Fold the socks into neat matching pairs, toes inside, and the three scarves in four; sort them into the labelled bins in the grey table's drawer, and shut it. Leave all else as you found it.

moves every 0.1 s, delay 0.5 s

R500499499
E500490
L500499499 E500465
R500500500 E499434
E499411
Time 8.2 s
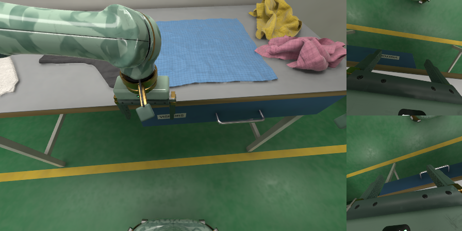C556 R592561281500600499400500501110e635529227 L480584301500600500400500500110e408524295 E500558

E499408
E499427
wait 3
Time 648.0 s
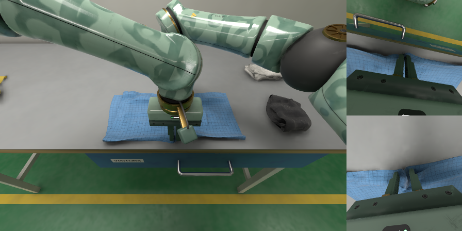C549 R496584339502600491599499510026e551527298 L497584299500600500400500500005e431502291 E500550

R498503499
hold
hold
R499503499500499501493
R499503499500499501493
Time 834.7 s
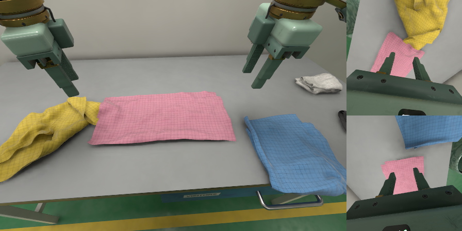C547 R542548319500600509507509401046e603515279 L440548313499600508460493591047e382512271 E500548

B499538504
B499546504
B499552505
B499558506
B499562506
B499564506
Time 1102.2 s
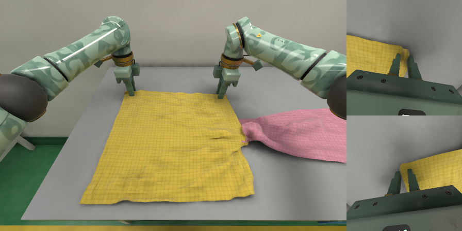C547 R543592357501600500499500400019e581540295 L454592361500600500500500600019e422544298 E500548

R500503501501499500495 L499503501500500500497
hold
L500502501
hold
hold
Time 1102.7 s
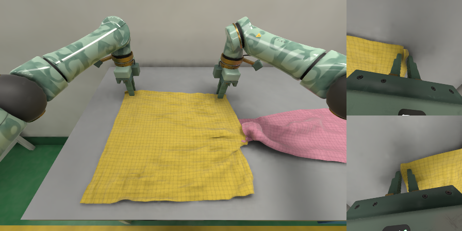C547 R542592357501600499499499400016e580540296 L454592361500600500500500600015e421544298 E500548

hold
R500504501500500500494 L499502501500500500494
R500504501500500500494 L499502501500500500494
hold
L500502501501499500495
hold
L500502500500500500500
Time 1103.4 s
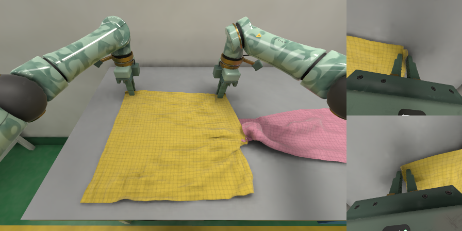C547 R542592357501600500500500400011e581540295 L454592361500600500500500600012e422544298 E500548

hold
hold
hold
hold
hold
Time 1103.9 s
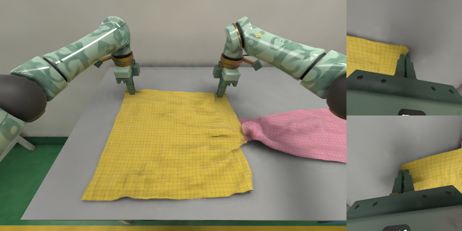C547 R542592357501600500500500400004e581540295 L454592361500600500500500600002e421544298 E500548

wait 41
R501498500501500501500 L500497500501500500500
R501492499502500501500 L499492500
R500486498503500501495 L499486499502500499500
R499482497503500501500 L499482497503500499500
R500481496503500500500 L499481496504500500500
R500481496504500500500 L499481496504500500500
R500480494506500500500 L498480493505500500500
R499479492507500500500 L498479490506500500500
R499479491506500500500 L498479489507500500500
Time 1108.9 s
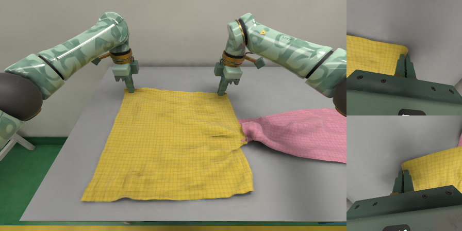C547 R543588356499600503500503400001e584537294 L454587361500600503500497600002e418542297 E500548

R499480490506500500500 L498481488507500500500
R499482490507500500500 L498483487507500500500
R500484489508500500500 L498483487507500500500
R500485488508500500500 L498484487507500500500
R499486487507500500500 L498486486507500500500
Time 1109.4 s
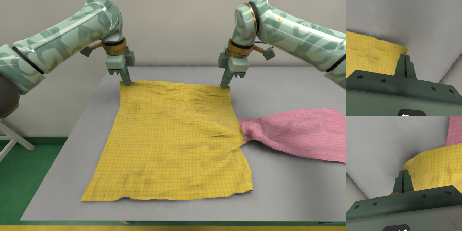C547 R542577354499599513500513401001e590533291 L453576358500599513500487599002e409538294 E500548

R499488487507500500500 L498488486507500500500
R500489487506500500500 L498490486506500500500
R500491488505500500500 L499491487505500500500
R500494490504500499500 L499493489505500500500
R500497494503500499500
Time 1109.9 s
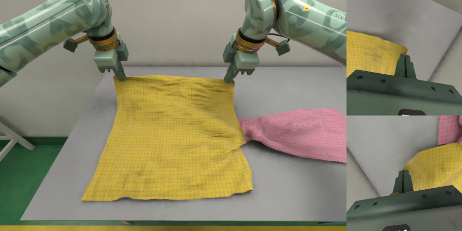C547 R542568348499596527500527404001e598531287 L452567351500596527500473596002e399535290 E500548

R500499498501500500500 L500499498
hold
hold
hold
R500499499 B494500500
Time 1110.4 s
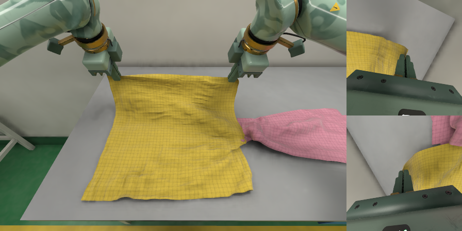C547 R542563342499593538500538407001e602530284 L452563344500593538500462593002e393534286 E500548

B483500500
B470500500
B457500500
B448500500
B443500500
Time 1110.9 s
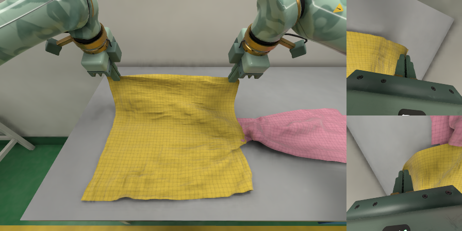C547 R541563342499593538500538407001e602530283 L452563344500593537500463593002e394533285 E500548

B440500500
B441500500
B446500500
B454500500
B465500500
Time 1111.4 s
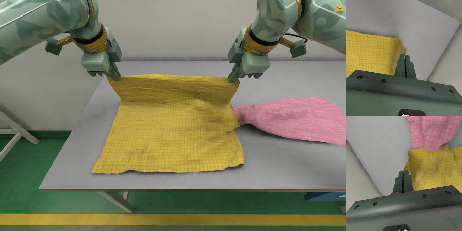C547 R541563342499593538500538407001e602530280 L452563344500593537500463593002e394534283 E500548

B477500500
hold
hold
hold
hold
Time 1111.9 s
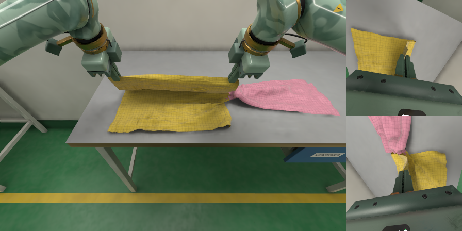C547 R541563342499593538500538407001e602530283 L452563344500593538500462593002e393534285 E500548

hold
hold
hold
hold
hold
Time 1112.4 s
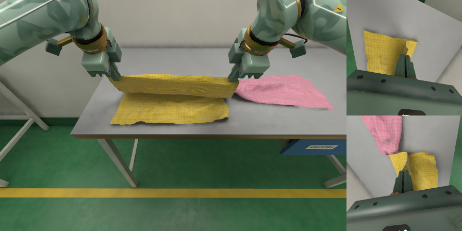C547 R542563342499593538500538407001e602530284 L452563344500593537500463593002e393533286 E500548

R500500497502500500500 L500501496502500500500
R500502494503500500500 L500502492503500500500
R499503492504500500500 L499503490504500500500
R499503491505500499500 L498504489505500500500
R500505491505501499500 L499505489505500500500
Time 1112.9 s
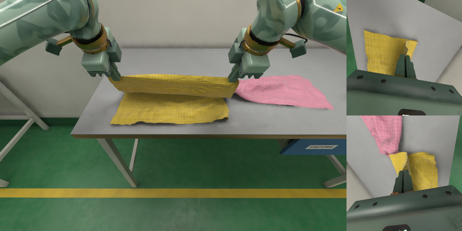C547 R541563342499593538500538407001e602530284 L452563344500593537500463593002e394534286 E500548

R500506491505501500500 L499506488505500500500
R499507491506500500500 L499507488506500500500
R499508490506500499500 L498508488506500500500
R499509490506500499500 L499509488506500500500
R499510491506500500500 L499510489506500501500
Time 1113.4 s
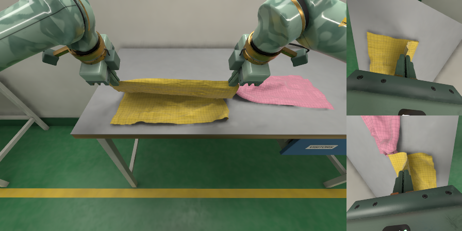C547 R541565338500589545500545411001e606532282 L451565339500589545500455589002e389536283 E500548

R499512491506500500500 L499512490506500501500
R499514491505500500500 L499513490506500500500
R499514491505500500500 L499514490505500500500
R499514492505500499500 L498513491505499500500
R499514493505501499500e503501498 L499513492505500500500
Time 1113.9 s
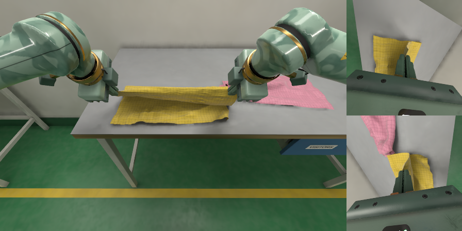C547 R541570333500583555500555417001e609536279 L451570333500584555500445584002e384540279 E500548

R499514494505501500500e503489498 L499514493505500500500
R499513494504500500500e501480499 L499513494504500500500
R499512495503500500500e500475500 L499512495504500500500
R498511495503500500500e494471503 L499512495503500500500
R499510496502500500500e493469503 L500511495503500500500
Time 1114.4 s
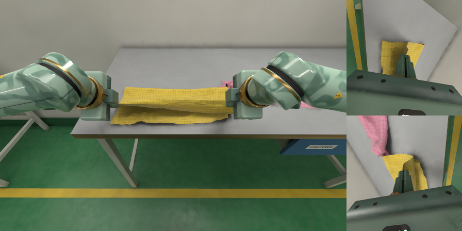C547 R540578329500577563500563423001e611540277 L450578328500577563500437577002e381546276 E500548

R499509497502500500500e489469504 L500509496
R500508497e487471504 L500507497502500500500
R501505497e491482502 L500504498
hold
hold
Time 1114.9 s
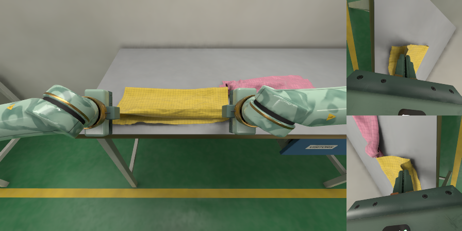C547 R540585327500573569500569427001e609526278 L450585325500573568500432573002e380552273 E500548

hold
hold
hold
hold
hold
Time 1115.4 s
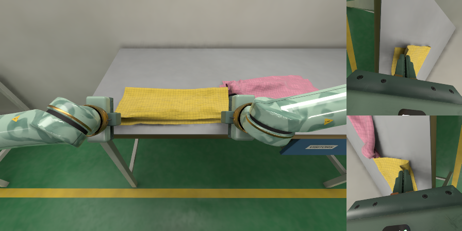C547 R540587326500572569500569428001e606518279 L450587325500572570500430572002e379553272 E500548

hold
R501500497 L500500498
R501501494 L499501497499500500500
R500501492499500500500 L499501496
R500501493 L500500496499500500500
R500500496499500501500
L500500499
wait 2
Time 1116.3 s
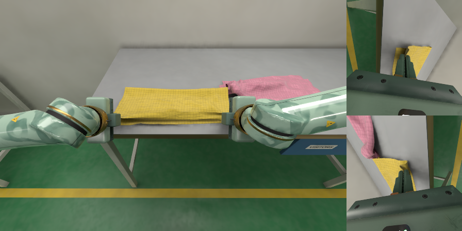C547 R540588324500572569500569428001e606519279 L450588324500573569500431573002e379553272 E500548

R500499500500500500515 L500498500500500500514
R501498499 L500497500
hold
L500499499
R500499500
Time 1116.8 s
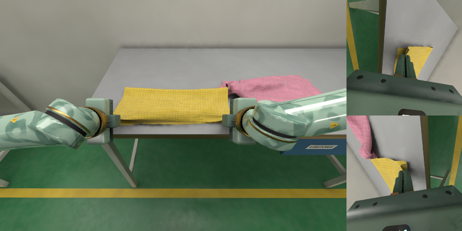C547 R540588323499573568500568427001e607519278 L450588323500573568500432573002e379554272 E500548

hold
hold
hold
R499499496499500499500e500503501 L500499496498500500500
R499499492497500499500e502505500 L500499492496500500500
R499499490495500500500e502505499 L500499490495500500500
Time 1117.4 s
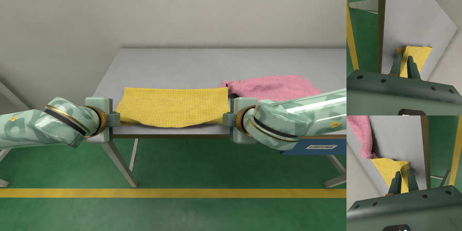C547 R540588323499573568500568427016e607519278 L450587323500573568500432573016e379553272 E500548

R499498490494500500500e504503498 L500498490494500500500
R499497490494500500500e502499498 L500497490493500500500
R500496490493500500500 L500497489493500500500
R500495490492500500500 L501496490493500500500
R500494491492500500500 L500494491492500500500
R500493493492500500500 L500492494492500500500
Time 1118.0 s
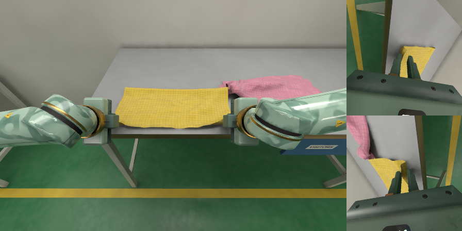C547 R540587319500578563500563422016e608521277 L450587319500578563500437578016e379551272 E500548

R500491496493500500505 L500491496492500500505
R500489498493500500500 L500490498492500500500
R500488498492500500500 L499488498492500500500
R501487499493500501500 L499487498493500500500
R501486500493500501505 L500486499493500500505
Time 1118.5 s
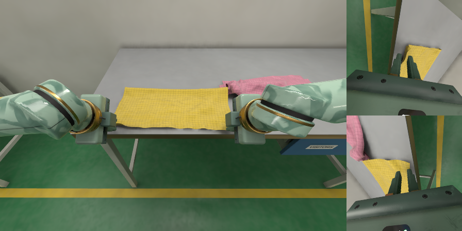C547 R540585314501586551500551414016e609518276 L450584315500586551500449586016e379546274 E500548

R501485500493499500500 L500486501493500500500
R502486501494499500500 L499486501494500500500
R502486502495500500500e498490497 L498486502495500500500e501494502
R502486503495500500504 L499486502495500500504e504491503
R501487503495500500500 L499488502495500500500
